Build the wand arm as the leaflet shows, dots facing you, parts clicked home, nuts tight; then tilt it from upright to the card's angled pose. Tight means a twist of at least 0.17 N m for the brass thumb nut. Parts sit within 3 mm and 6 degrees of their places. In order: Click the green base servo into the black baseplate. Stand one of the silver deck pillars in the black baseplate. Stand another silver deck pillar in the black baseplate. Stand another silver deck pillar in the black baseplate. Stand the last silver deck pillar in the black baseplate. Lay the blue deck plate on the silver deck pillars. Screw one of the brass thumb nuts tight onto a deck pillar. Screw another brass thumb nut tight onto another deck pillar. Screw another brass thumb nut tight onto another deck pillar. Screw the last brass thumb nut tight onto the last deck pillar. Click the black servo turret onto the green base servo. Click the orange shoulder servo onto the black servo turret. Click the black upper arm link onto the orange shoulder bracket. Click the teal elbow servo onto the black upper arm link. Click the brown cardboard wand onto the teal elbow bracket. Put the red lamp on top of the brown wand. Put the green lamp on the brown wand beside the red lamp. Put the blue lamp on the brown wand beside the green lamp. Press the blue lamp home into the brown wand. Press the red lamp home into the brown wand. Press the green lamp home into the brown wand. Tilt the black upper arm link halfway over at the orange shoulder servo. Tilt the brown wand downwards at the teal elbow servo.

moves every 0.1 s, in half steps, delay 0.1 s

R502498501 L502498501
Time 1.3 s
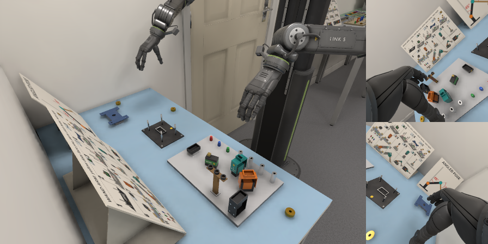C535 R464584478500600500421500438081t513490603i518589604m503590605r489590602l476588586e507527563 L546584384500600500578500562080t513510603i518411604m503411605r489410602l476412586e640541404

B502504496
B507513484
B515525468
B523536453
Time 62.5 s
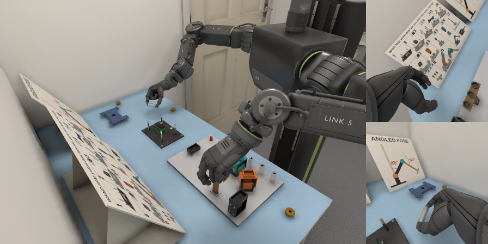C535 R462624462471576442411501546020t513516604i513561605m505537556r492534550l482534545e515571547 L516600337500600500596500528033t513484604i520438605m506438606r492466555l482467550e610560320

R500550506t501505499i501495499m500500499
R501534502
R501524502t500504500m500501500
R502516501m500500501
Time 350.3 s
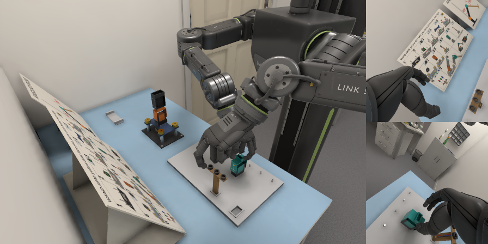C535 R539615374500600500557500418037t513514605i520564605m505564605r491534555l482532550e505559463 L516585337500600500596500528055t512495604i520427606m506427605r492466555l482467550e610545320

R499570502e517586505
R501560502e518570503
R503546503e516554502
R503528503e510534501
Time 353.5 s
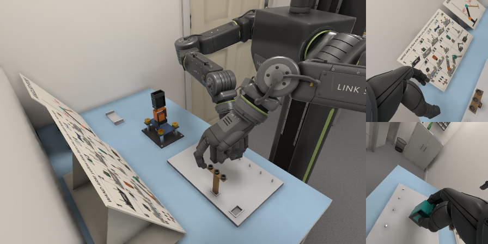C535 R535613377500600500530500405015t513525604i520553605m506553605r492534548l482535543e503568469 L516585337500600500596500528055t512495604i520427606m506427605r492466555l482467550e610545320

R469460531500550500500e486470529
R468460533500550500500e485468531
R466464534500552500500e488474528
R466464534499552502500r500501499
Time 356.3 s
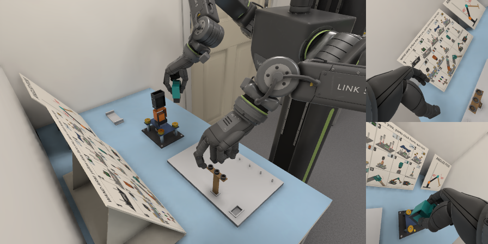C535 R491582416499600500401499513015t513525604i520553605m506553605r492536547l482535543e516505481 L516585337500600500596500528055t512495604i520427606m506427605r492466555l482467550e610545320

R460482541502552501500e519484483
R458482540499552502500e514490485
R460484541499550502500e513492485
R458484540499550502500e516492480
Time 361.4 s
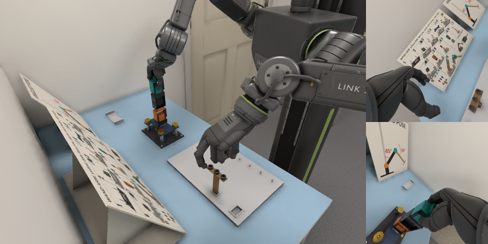C535 R474586431500600502437498577014t513526604i520552605m506552605r492536547l482535543e516507473 L516585337500600500596500528055t512495604i520427606m506427605r492466555l482467550e610545320

R503490503
hold
hold
hold
Li500499500
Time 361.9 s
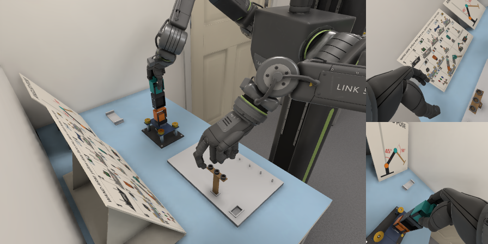C535 R474586431500600502437499578014t513526604i520553605m506553605r492536547l482535543e516507474 L516585337500600500596500528055t512495604i520427606m506427605r492466555l482467550e610545320

Lt500504501i498495500m499509498
Lt500510501i496490500m498528483
Lt500513499i494487498m499534468
Lt501511498i495490498m501525465
hold
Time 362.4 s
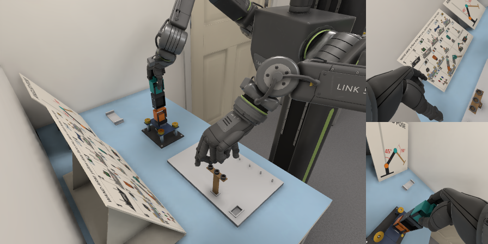C535 R474586431500600502437499578014t513526604i520553605m506553605r492536547l482535543e516506474 L516585337500600500596500528056t512505605i515415605m504458582r492466555l482467550e610545320

hold
Lt500502500m500501495
Lm500500496
Rt502517494i499492497m499492496 L503496511500496500500t500489501i500505501
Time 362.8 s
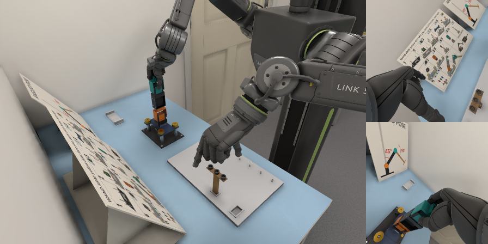C535 R474586431500600502437499578014t513526604i520553605m506553605r492536547l482535543e516506474 L516585337500600500596500528060t513510603i513411604m505464565r492466555l482467550e610545320

Rt500501500i500499500m500499500 L507494527500486500500t500483501i500511501
Rt500499500i500501500m500501500 L509508548500476500500i500511501
Rt500499500i500501500m500501500 L514536570500468500500t500488500i500512500
R501494502t500499499i500502499m500502499e506498493 L514568583500464500500t500488500i500513500
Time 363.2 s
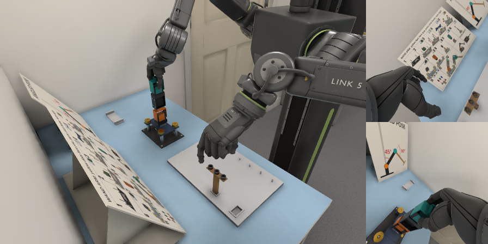C535 R474585431500600502437498578018t513524605i520554605m506554606r492536547l482535543e517506474 L516586341500600500593500536039t513495604i513422605m505463563r492466555l482467550e609544320

R499492502t500498500i500502500m500502500e508496494 L515592581499460502500t500492500i500513500
R499480502t500491500i500508500m500508500r500500502l500500502e514490494 L513596566499462502500t500495500i500505500
R502462501t500492500i500508501r500499503l500499503e520480495 L508586546499466502500i500505500
R503448503i500505500r500498506l501497504e528472495 L505566526502474501500t500498500i500504500
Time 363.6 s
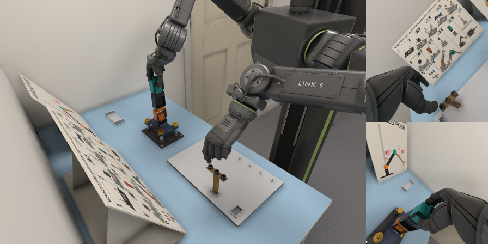C535 R474583431500600502437499578028t513519605i520560605m506559606r492536548l482535544e518505473 L518600353500600500583500555024t513486604i513435605m505463563r492466555l482467550e599541320

R503438505t500498500r500499503l501499504e532466497 L504546514502484501500t500501500i500501500
R501428517500494500500l500500503e533462515 L505528505t500491499i500509499m500500499
R499410533500484500500r500500502l500500502e533452545 Lt500499500i500501500
R496404557500472500500e532448580 Lt500492499i500508499
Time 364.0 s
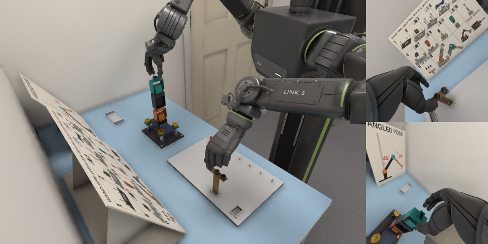C535 R474573432500600502436498577035t513515605i520562605m506563606r492534552l482533548e523500473 L519608355500600500578500563017t513482604i513441605m505463562r492466555l482467550e592542321

R494406581500460500500l500500501e524452615 Lt500502500i500497500
R492424602500454500500r500500502l500500501 Lm500500501
R490442616500452500500
R490462624501452498500 L499498502
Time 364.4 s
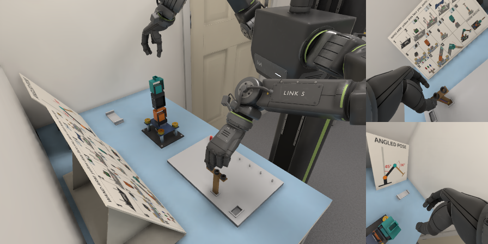C535 R472559445499600501421499561035t513515605i520562605m506563606r492534554l482533550e527492490 L519608355500600500578500563018t513482604i513439605m505463562r492466555l482467550e592542321

R491478628501450498500r500500501
R491494630499450498500e512538674
R491508628498450499500e505570682
R491524628498452499500e496606684
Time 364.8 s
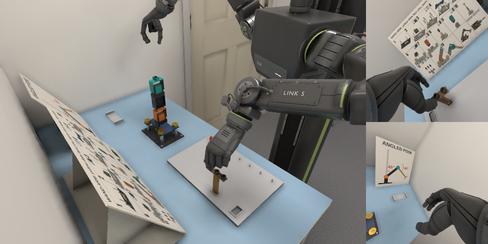C535 R471555465500600501407500537035t513515605i520562605m506563606r492534555l482533550e531492517 L519608355500600501578500563019t513482604i513438605m505463563r492466555l482467550e592542321

R492538624500450500500e497638676
R492552618500452500500e503662661
R492566610500452500500e513676639
R493582598500452500500e523670610
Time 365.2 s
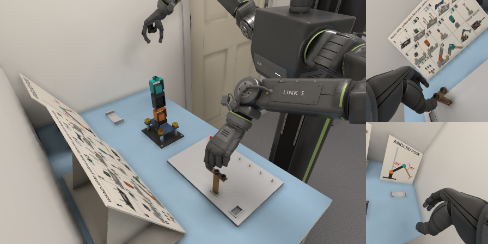C535 R469562485500600500400500509035t513515605i520562605m506563606r492534555l482533550e531511546 L519608355500600500578500563019t513482604i513438605m505463563r492466555l482467550e592542321

R493598583500452500500e532656586
R497600562500454500500e533626559
R499588539500458500500e530592540
R502568521500468500500e521560522
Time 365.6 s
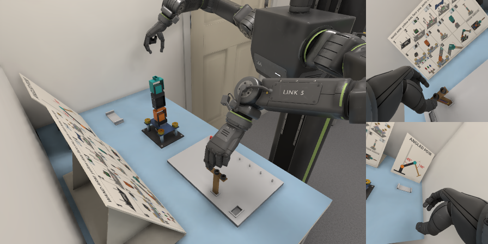C535 R467577498500600500402500482035t513515605i520562605m506563606r492534555l482533550e535538562 L519608356500600500578500563019t513482604i513438605m505463563r492466555l482467550e592542321

R502546509
R501528502500492500500
hold
hold
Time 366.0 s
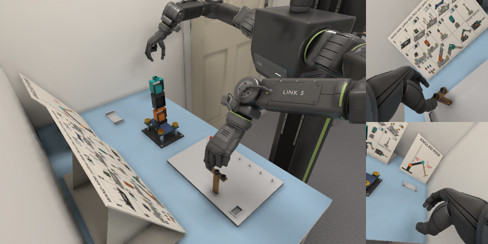C535 R467585500500600500404500471035t513515605i520562605m506563606r492534555l482533550e538545565 L519608356500600500578500563019t513482604i513438605m505463563r492466555l482467550e592542321

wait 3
R502498499
R503498497 L502500499
L503500497
hold
hold
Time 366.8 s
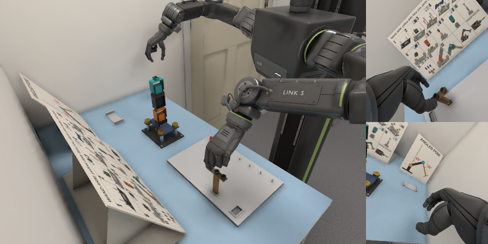C535 R467585499500600500404500471035t513515605i520562605m506563606r492534555l482533550e537545565 L519608355500600500578500563019t513482604i513438605m505463563r492466555l482467550e592542321

hold
hold
L502508501
L503520503498500499500
L503540503
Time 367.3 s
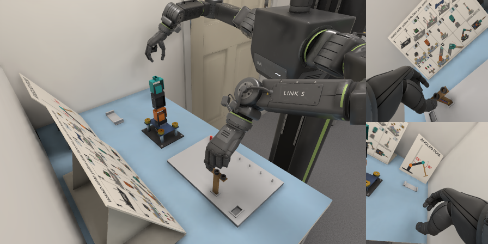C535 R468585499500600500404500471035t513515605i520562605m506563606r492534555l482533550e537545565 L519608355500600500578500563019t513482604i513438605m505463563r492466555l482467550e592542321

L504554501e474510505
L502554501
L502546501
L502528501
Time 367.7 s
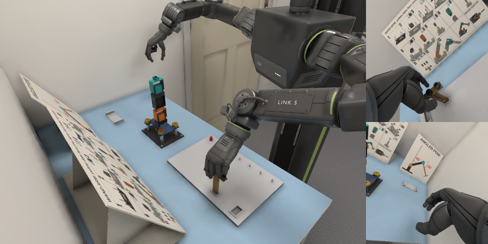C535 R467585499500600500404500471035t513515605i520562605m506563606r492534555l482533550e537545565 L519616355500600499578500563019t513483604i513438605m505463563r492466555l482467550e589544321

hold
hold
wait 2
Lt500495500i500503500
hold
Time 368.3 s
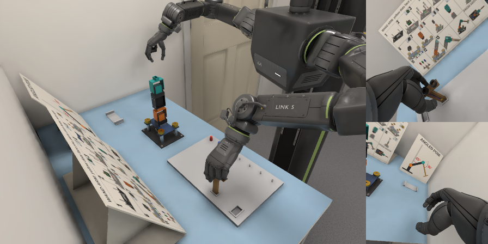C535 R468585499500600500404500471035t513515605i520562605m506563606r492534555l482533550e537545565 L519619355500600499578500563019t513483604i513438605m505463563r492466555l482467550e587545322

Li500503500
Lt500497500i500503500
Lt500497500i500503500
Li500503500
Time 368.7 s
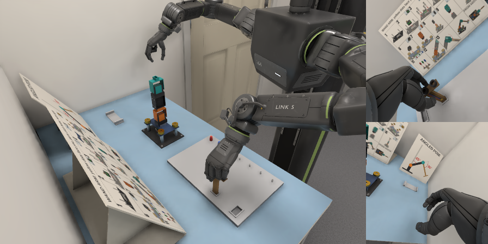C535 R468585499500600500404500471035t513515605i520562605m506563606r492534555l482533550e537545565 L519619355500600499578500563012t513477604i513442605m505463563r492466555l482467550e587545322

Lt500497500i500503500
Lt500497500i500503500
Li500503500
Lt500497500i500503500
Lt500497500i500504500
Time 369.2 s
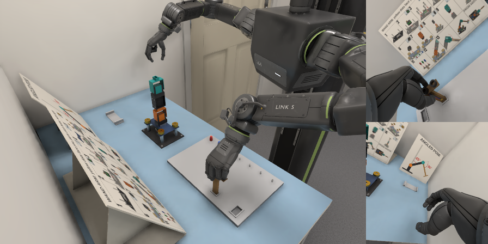C535 R467585499500600500404500471035t513515605i520562605m506563606r492534555l482533550e537545565 L519619355500600499578500563006t513473604i513446605m505463563r492466555l482467550e587545322

Lt500497500
Lt500497500i500504500
Lt499497500i500504500
Lt499497500i500504500
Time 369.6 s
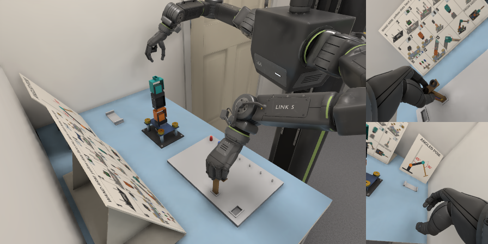C535 R467585499500600500404500471035t513515605i520562605m506563606r492534555l482533550e537545565 L519619355500600499578500563001t513470604i513450605m505463563r492466555l482467550e587545322

Lt499500500i500501500
Lt501492497i501508497m500500499r500500499
Lt502485494i503515493m500500497r500500498l500500498
Lt503480491i504519491
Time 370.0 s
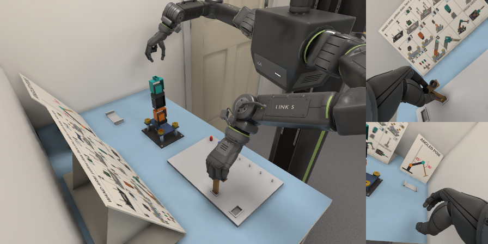C535 R468585499500600500404500471035t513515605i520562605m506563606r492534555l482533550e537545565 L519619355500600499578500563000t512469604i513452605m505463563r492466555l482467550e587545322

Lm500500497r500500498l501500498
L502496501m500500497r500500498l501500498
L502490501r500500498
L502482501m500500497r500500498l500500498
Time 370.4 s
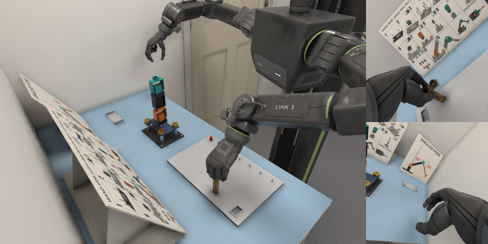C535 R467585499500600500404500471035t513515605i520562605m506563606r492534555l482533550e537545565 L519619355500600499578500563000t513468604i513453605m505463559r492466552l483467547e587545322

L502472501
L502462501t502482493m500500497r500500498l500500498
L502448499
L499434504m500500498r500500498l500499498
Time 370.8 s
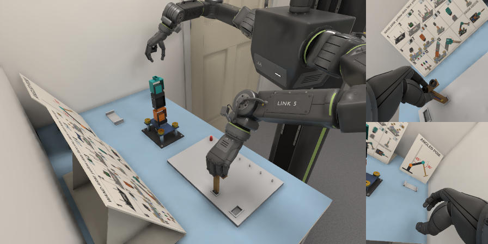C535 R467585499500600500404500471035t513515605i520562605m506563606r492534555l482533550e537545565 L519615356500600499578500563000t513468604i513453605m505463556r492466550l482467545e589544321

L495416511e507466504
L484402529t503482492m500499498r499499499e484450512
L473392551e461432520
L462390570e435406540
